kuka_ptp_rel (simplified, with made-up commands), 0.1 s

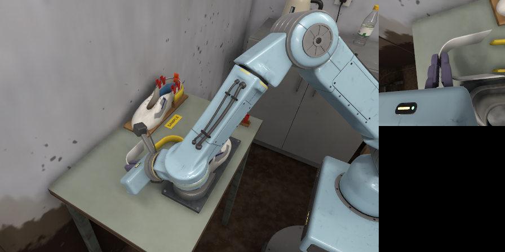R joints -17 47 32 101 -130 62 -69, 634 319 113, 83 -3 -56, -4 -100 0, 5. Torso joints 456. Camera 322 631 638, 33 -66 -67, -87 -49 5

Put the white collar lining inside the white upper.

PTP_REL {A1 -0.72, A2 -2.59, A3 0.65, A4 3.65, A5 0.27, A6 0.85, A7 1.36}
GRIP(0.0)
